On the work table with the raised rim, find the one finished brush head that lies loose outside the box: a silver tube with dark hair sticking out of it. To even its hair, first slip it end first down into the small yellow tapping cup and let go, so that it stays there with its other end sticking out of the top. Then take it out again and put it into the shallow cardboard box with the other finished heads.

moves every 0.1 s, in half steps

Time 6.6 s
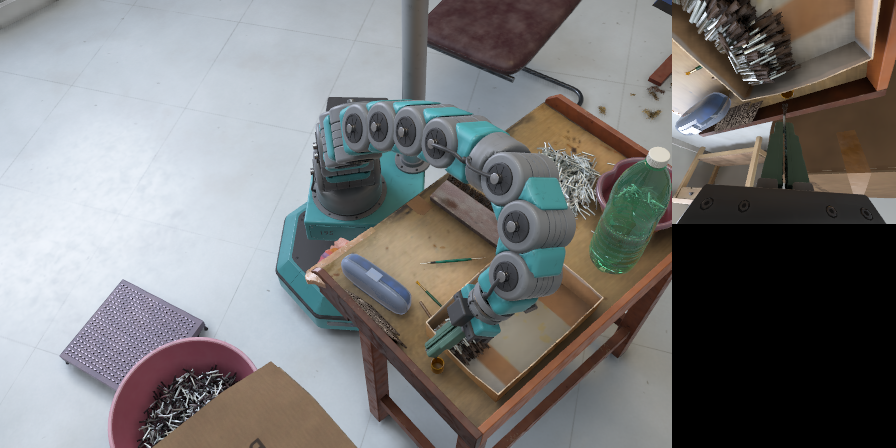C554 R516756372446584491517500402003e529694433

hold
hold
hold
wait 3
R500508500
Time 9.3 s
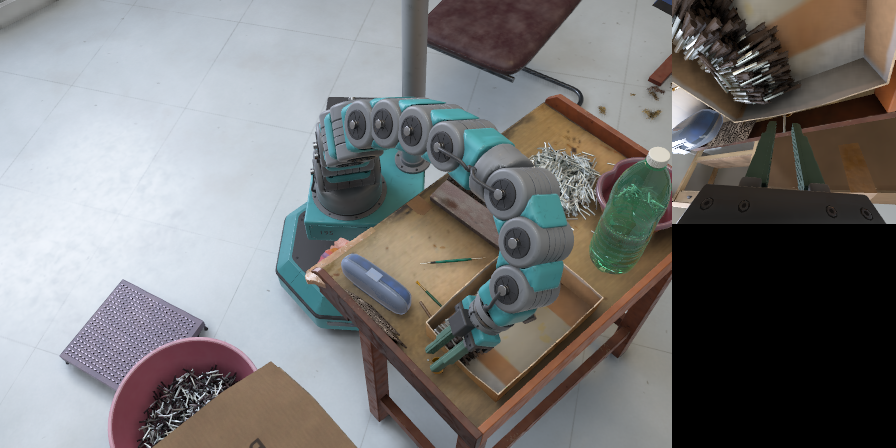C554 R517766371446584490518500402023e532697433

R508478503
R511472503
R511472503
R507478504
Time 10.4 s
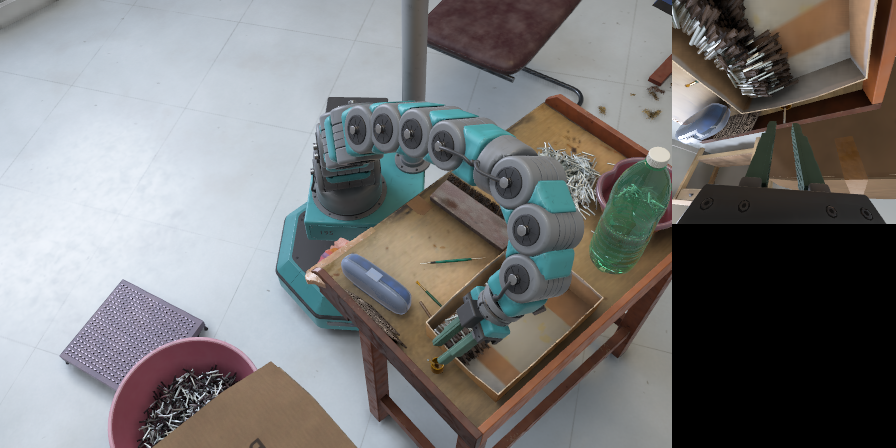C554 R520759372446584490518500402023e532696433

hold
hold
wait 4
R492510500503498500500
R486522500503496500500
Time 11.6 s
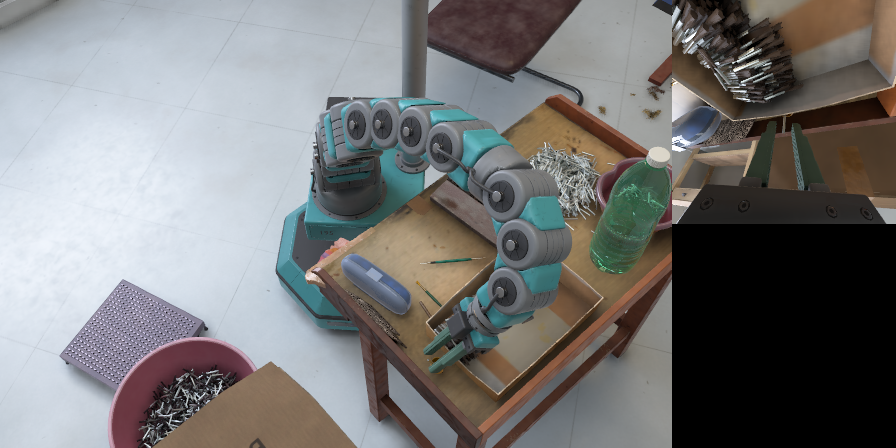C554 R516767371446584490521502402023e531697433

R493506501
hold
R499498501500500500478
hold
hold
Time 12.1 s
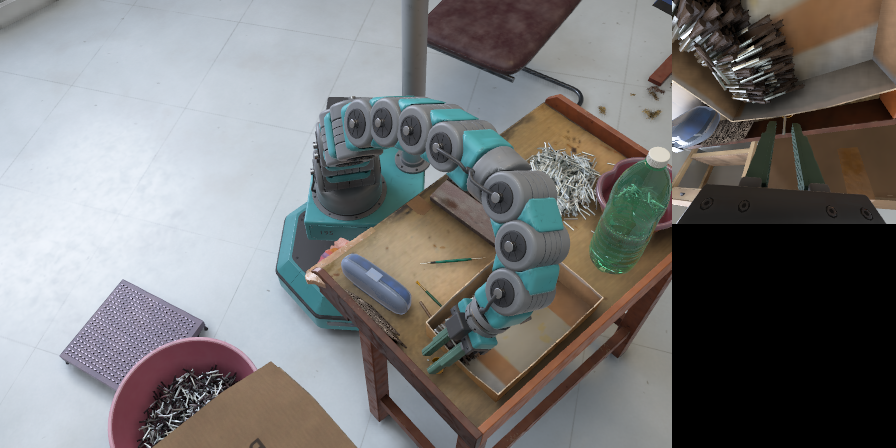C554 R516767371446584490522502402019e531698433

hold
hold
hold
hold
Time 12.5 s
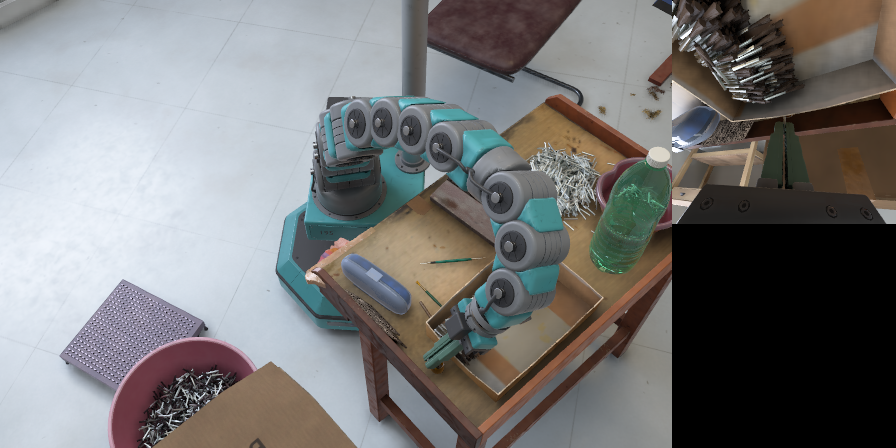C554 R516767371446584490522502402003e531698433

hold
R497486500
R496470501
R497460503500500497500
R501454504500502492500
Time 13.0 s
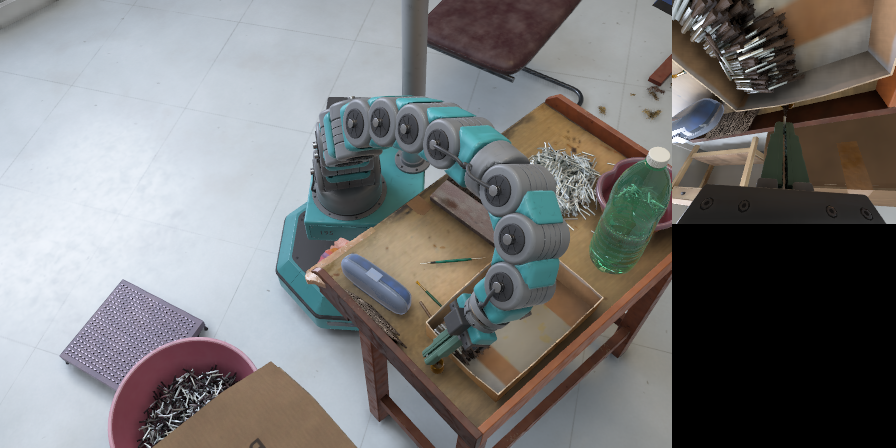C554 R515762371447584490521502402003e530695433

R517444509503502480500
R535440519506502469500
R559456530508502456500
R580478537510502449500
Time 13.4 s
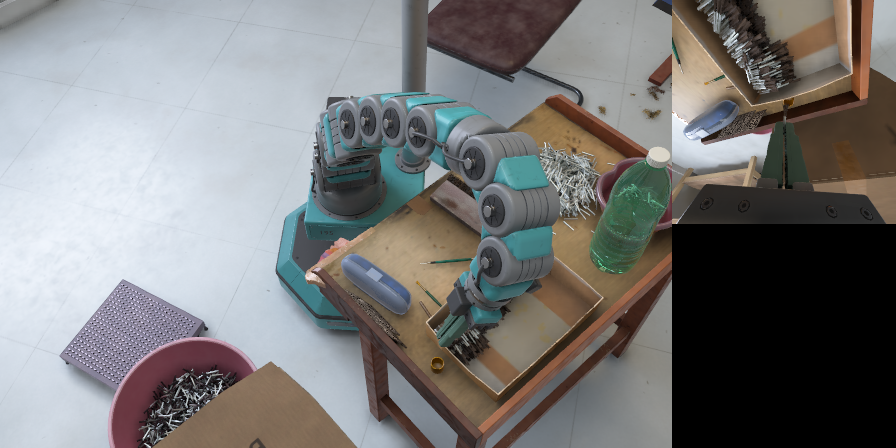C554 R523751375467594494521501402003e522686434

R587494542510504446500
R588500543508504445500
R591506543508504445500
R594516546508504445500
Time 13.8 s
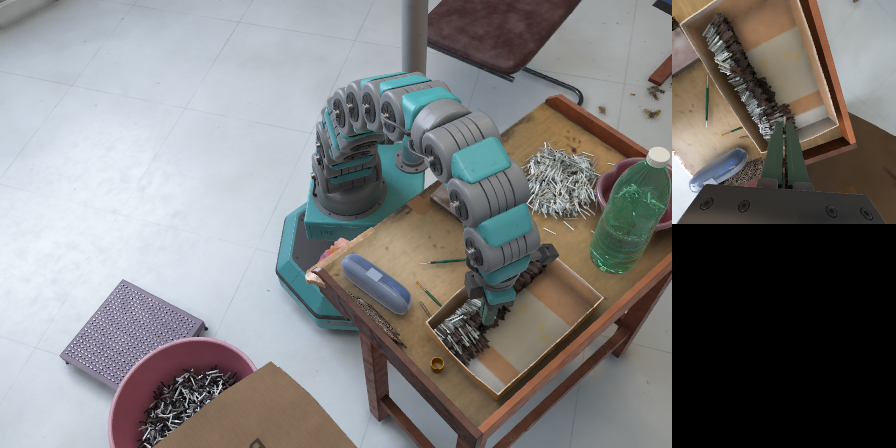C554 R543751384507600502518501402003e512680437

R594534543507504446500
R588546540507504452500
R567554533504502466500
R546556522502502479500
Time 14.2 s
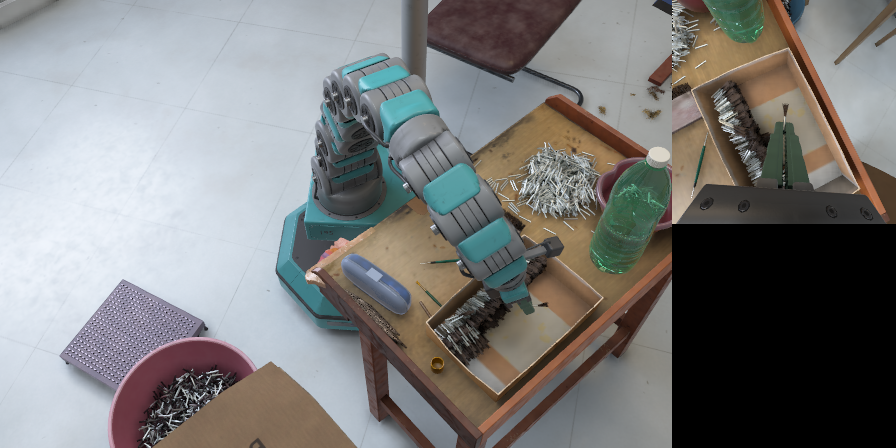C554 R561761392539592507516500401003e505682440

R525546515500502489500
R511532509e497514494
R503514503e500506497
Re503502497
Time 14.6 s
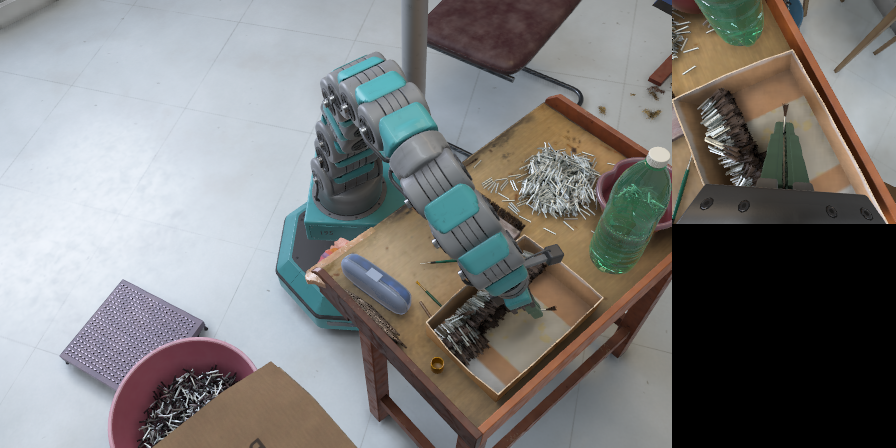C554 R565769394544590507516500401003e505685439

R499498501
R500498503
R499500501
R497512500
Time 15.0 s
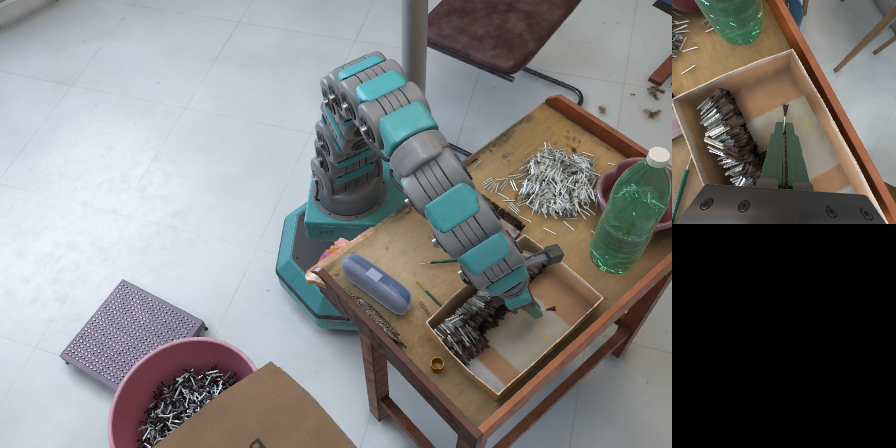C554 R565769394544590507516500401003e505685439

R499522501
R499522501
R499518501
hold
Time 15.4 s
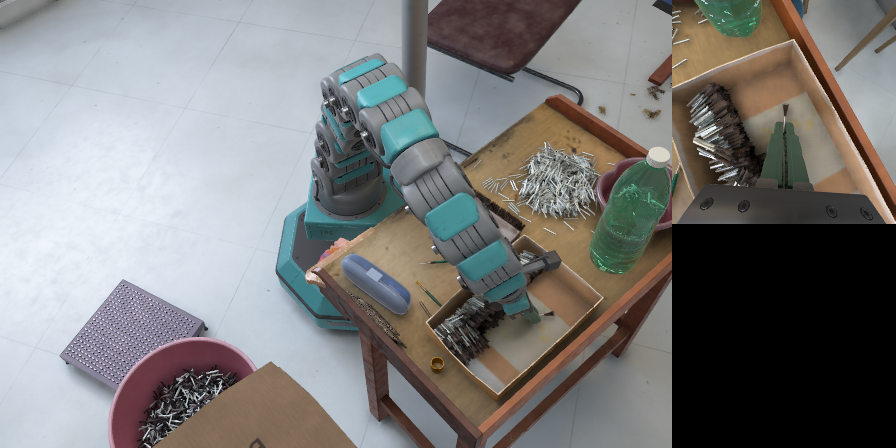C554 R565774394544590507516500401003e505687437

hold
hold
R499500501500500500513
hold
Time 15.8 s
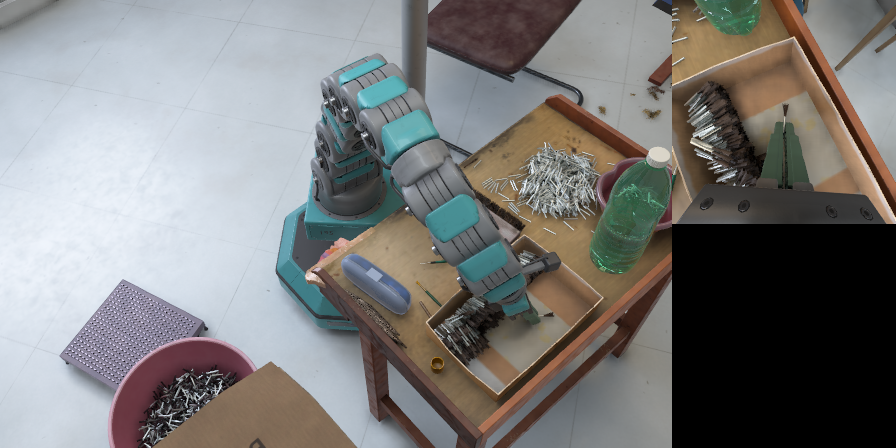C554 R565774394543590507515500401003e505687437

hold
hold
hold
hold
R497488503
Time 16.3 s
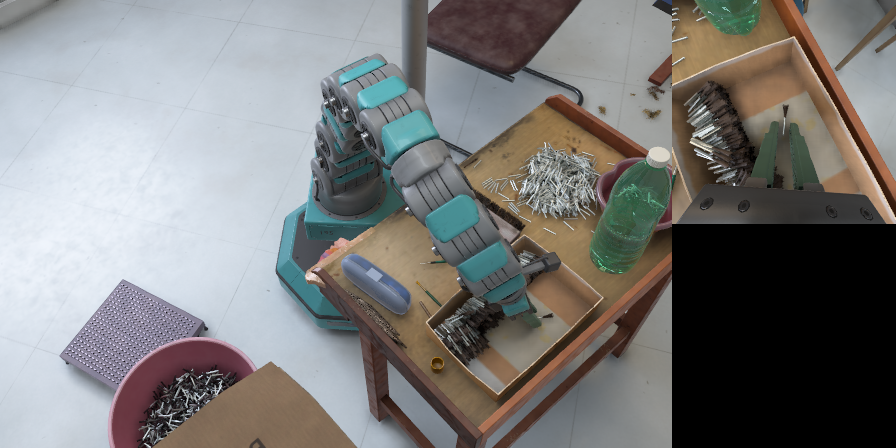C554 R565774394543590507516500401016e505687437

R493472501
R489452500500500500535
R484436498
R483426500
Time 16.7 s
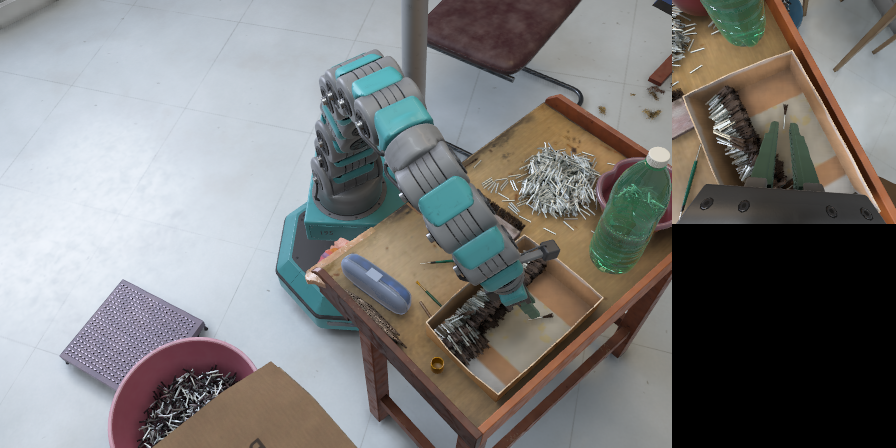C554 R563763394543590507515500401017e503683440

R483424497
R484438498
R489452497
R493470501
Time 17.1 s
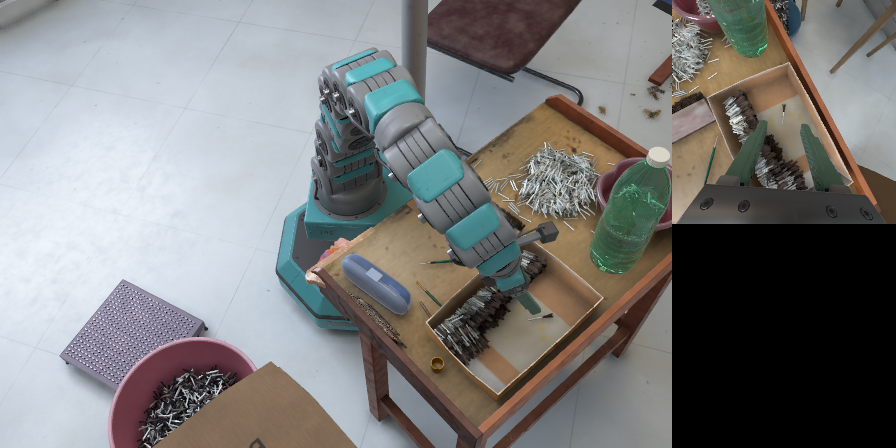C554 R560750393543590507516500401051e501678442

hold
R499496501
hold
hold
